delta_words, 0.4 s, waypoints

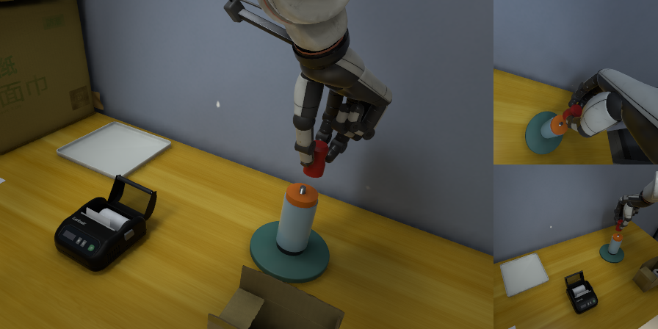R 143 296 518, 0 100 0, 74 0 68, 20, tips 22 46 176, 33 87 177, 8 88 177, -14 61 79, -31 60 72. Camera 1262, 5 54 84, 100 -10 0

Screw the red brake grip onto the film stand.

R left 13 down 13 near 11 tipaway 0 close 16t502517495i499492497m500490495r500500500l501500500
